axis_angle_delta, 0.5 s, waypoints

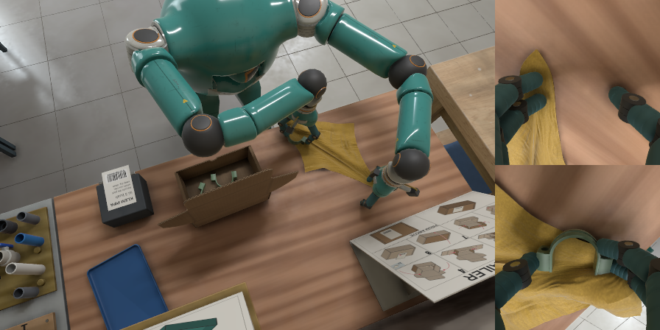R 365 116 803, 7 -4 -100, -77 -64 -3, 58, tips 0 -44 145, 12 25 145, -12 37 146. L 609 252 797, -2 0 -100, 65 -76 -2, 61, tips 0 39 146, 12 -40 147, -12 -38 147. Base. Camera 715 -179 1646, -33 13 -93, 33 94 1

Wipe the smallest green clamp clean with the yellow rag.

right position: -1.1 -0.2 -0.6; rotation: -0.22 0.89 0.39 1.8; gripper: 4.3; thumb: 0.0 3.9 -0.9; index: 0.0 -1.4 -0.4; middle: 0.0 -2.4 -0.5
left position: 1.8 1.5 -1.8; rotation: -0.58 -0.55 -0.61 1.6; gripper: 6.0; thumb: 0.0 0.0 -0.1; index: 0.0 0.1 0.2; middle: 0.0 0.6 0.1
base: 0.0 0.0 0.0
